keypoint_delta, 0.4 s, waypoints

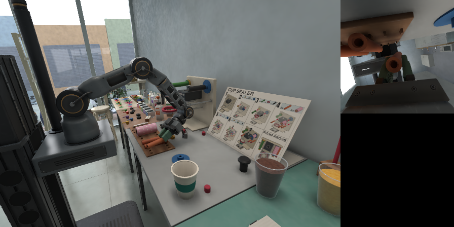R -62 379 753, -68 51 -53, 60 -4 -80, 23. Base. Camera 452, -2 32 95, 100 7 0

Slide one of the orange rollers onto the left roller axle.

R471486529553510444555506472 B500500500
